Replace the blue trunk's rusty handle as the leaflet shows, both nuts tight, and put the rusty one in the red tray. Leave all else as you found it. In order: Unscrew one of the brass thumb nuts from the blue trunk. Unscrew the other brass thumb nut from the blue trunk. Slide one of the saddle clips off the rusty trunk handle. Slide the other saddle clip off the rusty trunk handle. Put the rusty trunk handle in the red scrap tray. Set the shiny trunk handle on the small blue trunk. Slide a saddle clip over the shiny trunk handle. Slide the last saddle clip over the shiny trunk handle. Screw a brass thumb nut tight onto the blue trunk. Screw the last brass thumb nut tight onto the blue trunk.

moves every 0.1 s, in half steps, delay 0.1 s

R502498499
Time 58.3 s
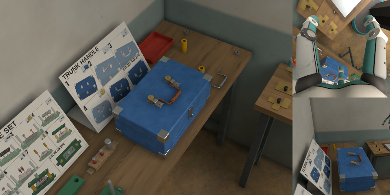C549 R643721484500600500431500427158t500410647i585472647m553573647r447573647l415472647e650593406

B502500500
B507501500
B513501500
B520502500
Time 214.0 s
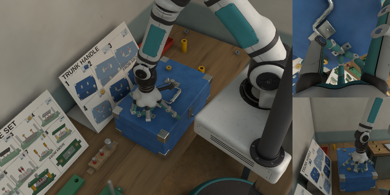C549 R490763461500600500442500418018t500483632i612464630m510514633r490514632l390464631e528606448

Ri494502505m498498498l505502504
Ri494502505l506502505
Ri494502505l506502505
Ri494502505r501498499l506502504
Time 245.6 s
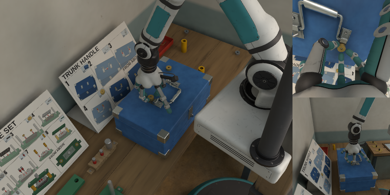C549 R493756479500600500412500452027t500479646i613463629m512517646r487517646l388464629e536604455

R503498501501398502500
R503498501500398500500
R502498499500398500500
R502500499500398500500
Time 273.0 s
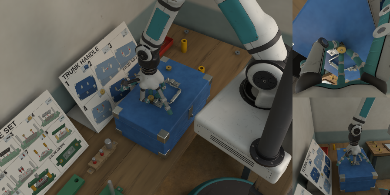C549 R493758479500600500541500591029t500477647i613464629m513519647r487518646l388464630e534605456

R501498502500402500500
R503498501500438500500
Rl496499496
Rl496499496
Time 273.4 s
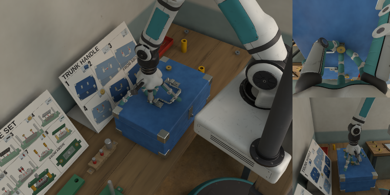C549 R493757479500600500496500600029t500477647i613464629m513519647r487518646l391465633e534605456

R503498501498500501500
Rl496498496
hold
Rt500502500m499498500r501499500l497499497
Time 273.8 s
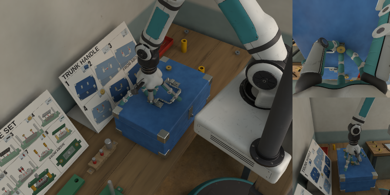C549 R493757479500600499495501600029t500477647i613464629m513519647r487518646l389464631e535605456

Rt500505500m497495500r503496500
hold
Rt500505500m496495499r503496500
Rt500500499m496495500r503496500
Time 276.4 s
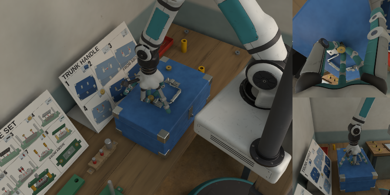C549 R493758479500600500553500585026t500479646i599468640m515513646r493520645l402468641e534605456

Ri509497494m499504501r496499501l490497493
Rt500499501i510496492r496498501l488496491
Ri509497493m498503501r496499501l490497492
Ri506498495l494498494
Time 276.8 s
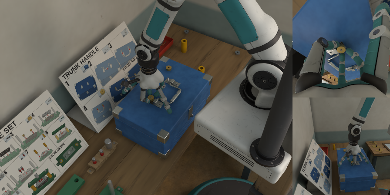C549 R493758479500600500553500585028t500478646i607465634m514517646r489519646l393465634e534605456

Ri504499496l496499496
R503496501t500498500m501502500r498501500
R503484501i501500499m501502500
R504474502500496500500i504499496
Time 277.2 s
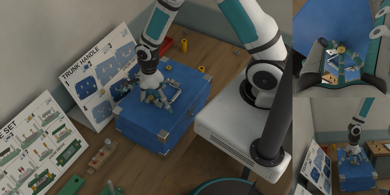C549 R493757479500600500553500585030t500477646i609465632m514518647r487519646l391465633e535604456

R511472512500474500500i504499496
R514474524500448500500
R518484536500428500500
R521494541500416500500i502499498
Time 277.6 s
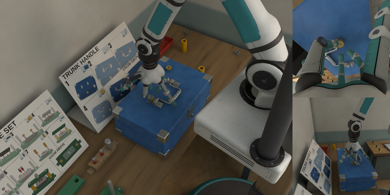C549 R494752482500600500528500596033t500476646i610465632m515520647r486520646l391465633e540601456

R522500538500410500500
R519498535500408500500
R518498534500408500500i504499496
R518498534500406500500
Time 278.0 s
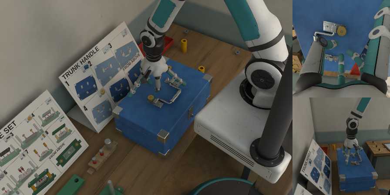C549 R498752491500600500462500592033t500476646i610464632m515520647r486520646l391465633e541602460

R517498532500404500500
R517498532500404500500
R517498532501404502500i502499497
R519498531501404502500
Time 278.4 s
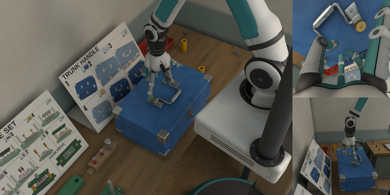C549 R501752498500600500410500544033t500476646i610465632m515520647r486520646l391465633e543602463

R519498531502406499500
R516500530502406499500i502499498
R516500530500404500500i502499498
R517498532500404500500
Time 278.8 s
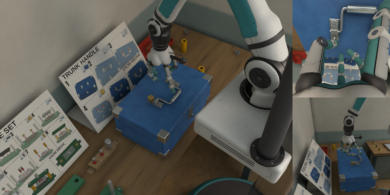C549 R505752505500600500403500474033t500476646i608465633m515520647r486520646l391465633e545603467

R518498534500404500500i504499496
R519498535502404499500
R521498537503406501500i503499498
R522498538500406500500
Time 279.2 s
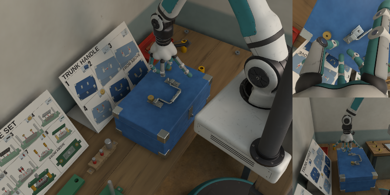C549 R508752512500600500445500417033t500476646i609465633m515520647r486520646l391465633e546604470

R522498543500408500500i504499496
R520498540500426500500i503499497
R518498529500448500500
R511498516501472502500
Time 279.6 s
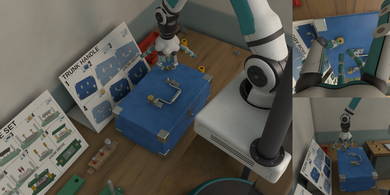C549 R512752521500600500502500400033t500476646i612464630m515520647r486520646l391465633e548606474

hold
hold
hold
hold
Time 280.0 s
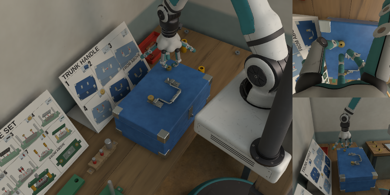C549 R513752522499600500510500400033t500476646i612464629m515520647r486520646l391465633e549606475

hold
hold
R502510499
R502522499501500497500
R502526499
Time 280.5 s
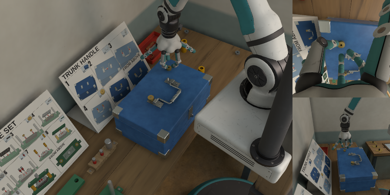C549 R513754522500600500510500400033t500476646i612464629m515520647r486520646l391465633e547607476

R500522500
R502518499
R502514499
R503508501
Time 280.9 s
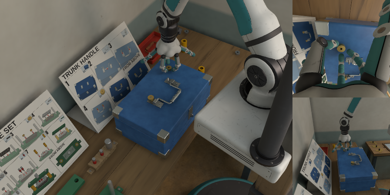C549 R513759522501600500510500400033t500476646i612464629m515520647r486520646l391465633e545610478

hold
hold
R502498499
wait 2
Rt500502500m498497500r502498500
Rt500504500m497496500r502496500
Rm497496500r502496500
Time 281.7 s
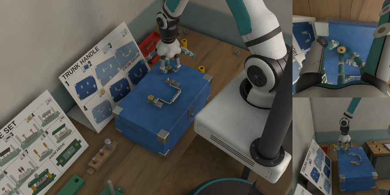C549 R513759522501600500510500400031t500476646i612464629m514519647r486519646l391465633e545610478

Rt500504500m497496500r502496500
Rt500504500m497496500r503496500
Rt500504500m497496499
Rt500504501m498497500r503496500
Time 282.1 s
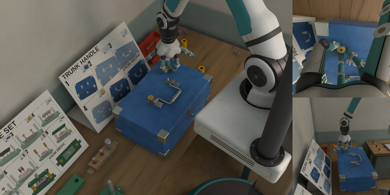C549 R513759522501600500510500400021t500481646i612464629m511515647r489515647l391465633e545610478

Rt500502499m498497498r502498498
Rt500505497i496501503m496495497r503496497l499499499
Rt500508494i494502505m494493495r505494495l502501502
Ri494502505l505501504
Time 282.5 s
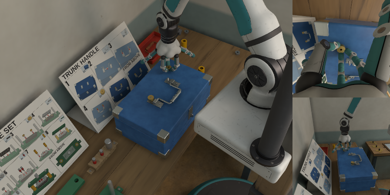C549 R513759522501600500510500400019t500482646i609464632m511514647r489514646l391465633e545610478

Ri494502505l506502505
Ri494502505l506502505
Rt500507497i494502504l505502504
Ri494502504
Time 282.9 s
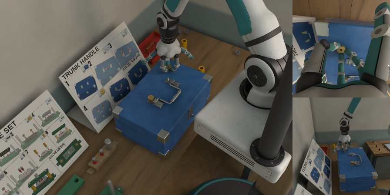C549 R513759522501600500510500400019t500482646i603467637m510514647r489514646l398467638e545610478

R502492499i494502504
R502482499t500507496i493502504l502500501
R503472498500498500500i493502504
R502468496500494500500i493502504
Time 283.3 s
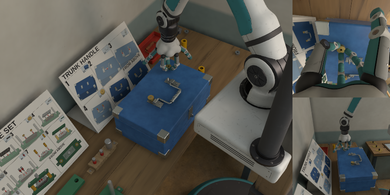C549 R513756522501600500510500401019t500482646i595469642m510513647r489514646l401468640e547608477

R500470486500486500500i494502503l502501501
R499480467500478500500
R496490456500472500500l503501502
R496496456498470501500l504501502
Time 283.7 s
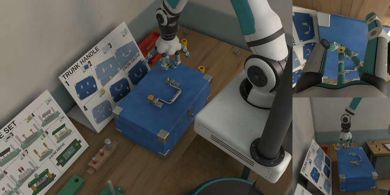C549 R512752516501600501525500403019t500482646i590471645m510513647r489514646l403468641e548604472

R498498458498470501500
R499498457500472500500
R498500462500476500500r504495497l502501501
R499504471498484501500l503501501
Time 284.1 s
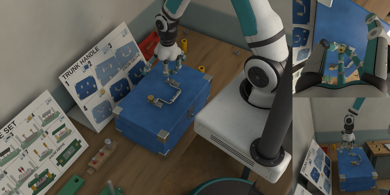C549 R511752507501600501545500411019t500482646i589471645m510513647r489514646l407469643e547602467

R500504483498492501500
hold
Rl502501501
R503498501500500500500
hold
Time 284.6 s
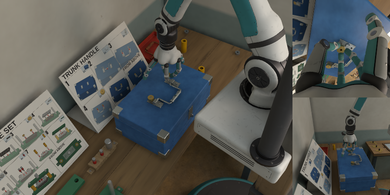C549 R511753505501600500548500412019t500482646i589471645m510513647r489514646l411471645e547602467

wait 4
R504500499
hold
R506502498
R503504498
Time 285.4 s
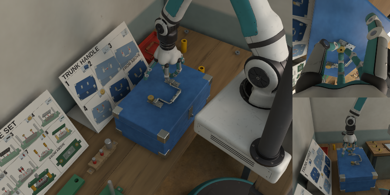C549 R511753505501600500548500412019t500482646i589471645m510513647r489514646l411471645e547603467

R502508499
R503508501
R504508499
R503506501
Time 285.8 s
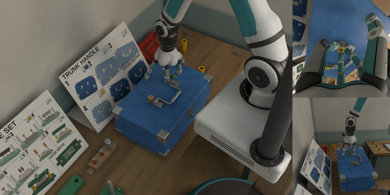C549 R511755505501600500548500412019t500482646i589471645m510513647r489514646l411471645e546604468

R502506499
R502506499
R503506501
R503502501
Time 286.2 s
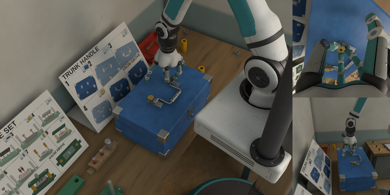C549 R511757505501600500548500412019t500482646i589471645m510513646r489514646l411471645e545605469

hold
hold
R503500501501542502500
R503498501501586502500
R503498501500602500500
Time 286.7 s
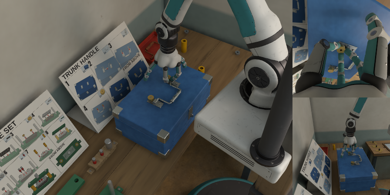C549 R511757505500600500519500402019t500482646i589471645m510513646r489514646l411471645e545604469

R501498502500602500500
R501498502500602500500
R503498501500602500500
R503498501500602500500
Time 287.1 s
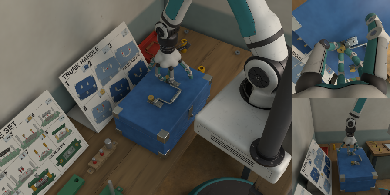C549 R511757505500600500445500416019t500482645i589471645m511513647r489514646l411471645e545605469

R503498501502604499500
R503498501502604499500
R503498501501602502500
R503498501501602502500
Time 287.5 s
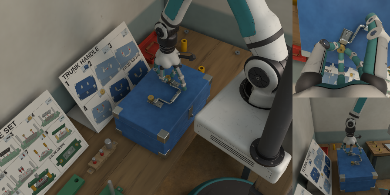C549 R511757505500600500402500479019t500482646i589471645m511513647r490514646l411471645e545605469

R503498501500602500500
R503498501500602500500
R504498499500602500500
R504498499501602502500m493495496
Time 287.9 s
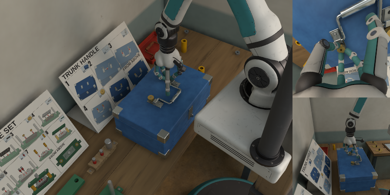C549 R511757505501600500415500553019t500482646i589471645m511513647r490514646l411471645e545605469

R503498501501602502500
R503498501500604500500
R503498501500604500500
R504498499500602500500
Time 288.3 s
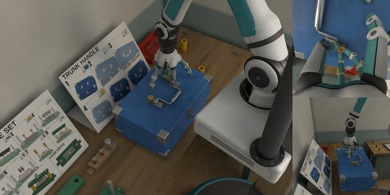C549 R511757505501600500477500597019t500482646i589471645m510514647r489514646l411471645e545605469

R504498499500602500500
R502498499500602500500
R502498499501602502500
R504498499501602502500
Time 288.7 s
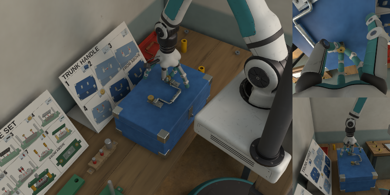C549 R511757505500600500551500586019t500482645i589471645m510514647r489514646l411471645e545605469

R504498499500602500500
R502498499500602500500
R502498499500602500500
R502498499501604502500
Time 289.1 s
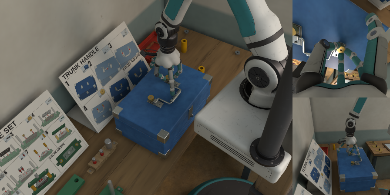C549 R511757505501600500597499526019t500482645i589471645m510514647r489514646l411471645e545605469

R502498499501604502500
R502498499500602500500
R502498499500592500500
R502498499500556500500
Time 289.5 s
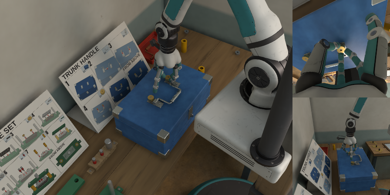C549 R511757505500600500588500453019t500482645i589471645m510514647r489514646l411471645e545605469

hold
hold
Rt500506497
R503494501t500503499m497497499r502497499
R503492501500492500500t500499500m500500501r500501500
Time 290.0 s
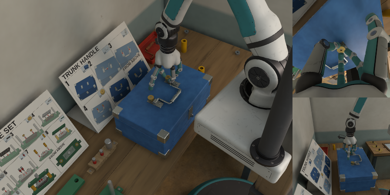C549 R511757505500600500584500446019t500482646i589471645m510514647r489514646l411471645e545605469

R502492499500458500500m500501500
R502494499500420500500m501501499r500501499
R503498501500400500500t500499500
R503498501500398500500t500498500m501501499r499502500
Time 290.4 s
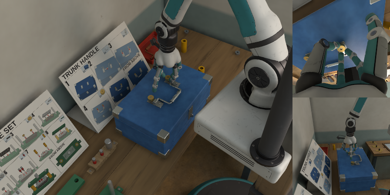C549 R511756505501600500599499484021t500481646i589471645m511515647r489515646l411471645e545604469

R503498501500398500500m501501500
R502498499498398501500t500499500i504499498m502502500r499502500l496499498
R502500499498398501500i514496492r499501500l487496493
R503500501500398500500t500499500i516495491l484495491
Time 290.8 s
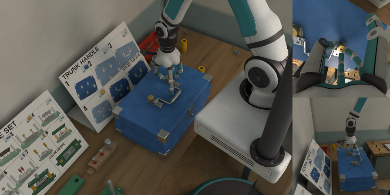C549 R511756505500600500582500558025t500479646i591470644m512517647r488517646l409471644e545604469

R503498501500398500500t500499501i515495490l483494488
R503498501500398500500i511496491l490496492
R503498501500398500500i508497493
R503498501500396500500l496499496
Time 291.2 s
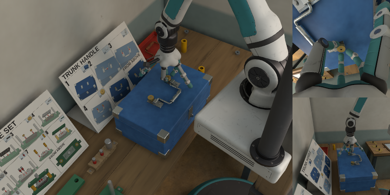C549 R511756505500600501518499598027t500478647i608465633m513517647r487517646l394465635e545604469

R502498499499396498500
R503498498499398498500
R503498501498398501500
R503498501498398501500
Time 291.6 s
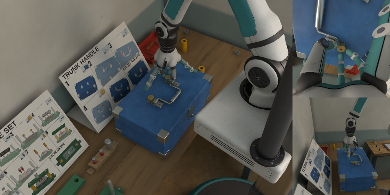C549 R511756505501600500444500583027t500478647i613463629m513517647r487517646l394466635e545604469

R503500501500398500500
R502500499500398500500
R502498499500398500500
R503498501500398500500
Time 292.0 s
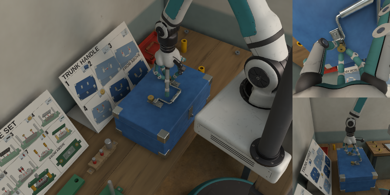C549 R511756505500600500402500520027t500478647i613463629m513517647r487517646l394466635e545604469

R503498501500398500500
R503498501500398500500
R502498499500398500500
R502498499500398500500
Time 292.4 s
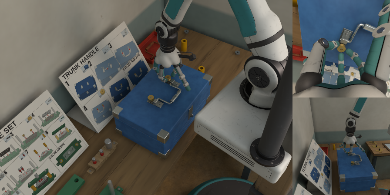C549 R511756505500600500416500446027t500478647i613463629m513517647r487517646l394466635e545604469

R502498499500398500500
R503500501500398500500
R504502499500398500500
R504502499500398500500
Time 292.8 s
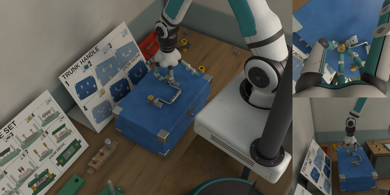C549 R511756505500600500478500403027t500478647i613463629m513517647r487517646l394466635e545604469

R503500501500398500500
R502500499500408500500
R502500499500444500500
hold
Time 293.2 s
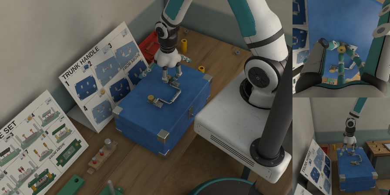C549 R511756505500600500546500411027t500478647i613463629m513517647r487517646l394466635e545604469

R503498501500498500500
hold
Rt500502500m499499500r501499501l493498494
Rt500505500m497496500r502497501
Rt500505500r503497500
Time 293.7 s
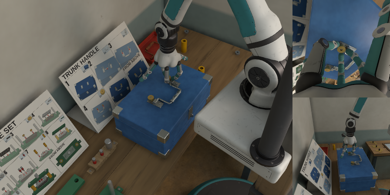C549 R511756505501600500548500413026t500479647i613463629m513517647r487517647l392465634e545604469

Rt500505500m497496500r504495500
Rt500502499m499499499r502498499
Rt500505497i498501502m497497497r503496497l501500501
Rt500508495i494502505m495494496r505493495l504501504
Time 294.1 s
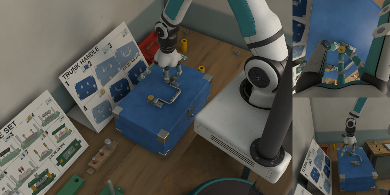C549 R511756505501600500548500412021t500482647i612463630m511515647r489515648l387464629e545604469

Rt500510495m495493496l508502507
R504498499500510500500t500509495i494502505
R504498499500546500500i494502505r505493496l507502506
R503498501500584500500i494502505m496495497l506502505
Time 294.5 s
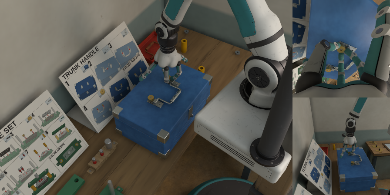C549 R511756505501600500535500406020t500483646i606466635m511514646r489515647l395466636e545604469

R502498499500600500500i494502504l505502504
R502498499501602502500i494502504r504492496
R503498501501602502500t500508496i494502504m495496497l502501501
R503498501500602500500i493502504
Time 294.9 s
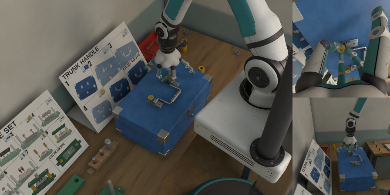C549 R511756505500600500460500408020t500483646i599468640m511514646r490516647l400468640e545604469

R502498499500602500500
R502498499500604500500l503501502
R503498501500604500500i496501502m494496497l505501503
R503498501500602500500
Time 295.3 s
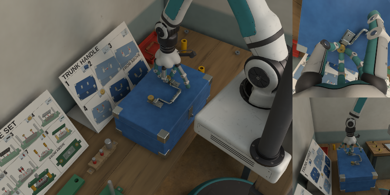C549 R511756505501600500407501463020t500483646i593470643m511514646r490516647l402469641e545605469

R503498501501602502500i496501502r503491496
R503498501501602502500
R503498501500602500500i498501501l502501501
R503498501500602500500
